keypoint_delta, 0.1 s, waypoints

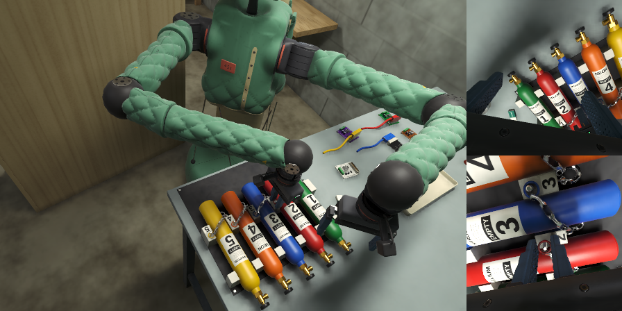R 222 763 486, 0 100 1, -50 0 86, 18. L 334 610 305, 0 100 0, -96 0 26, 110. Camera 832, 9 76 65, 99 -12 0

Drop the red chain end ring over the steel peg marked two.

R502510501490500514508501482 L500500500501500500501500500
